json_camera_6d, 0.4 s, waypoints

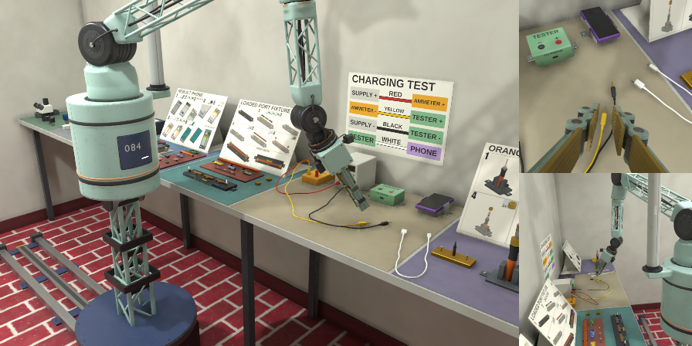R 324 91 1454, 53 75 39, 21 33 -92, 24. Base. Camera 670, -1 -94 -34
{"arm": {"position": [0.324, 0.091, 1.454], "rotation": [0.818, -0.574, -0.018, 0.212, 0.331, -0.919], "gripper": 0.024}, "base": [0.000, 0.000, 0.000]}

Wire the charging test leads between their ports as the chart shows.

{"arm": {"position": [0.324, 0.146, 1.474], "rotation": [0.823, -0.566, -0.042, 0.182, 0.333, -0.925], "gripper": 0.018}, "base": [0.000, 0.000, 0.000]}
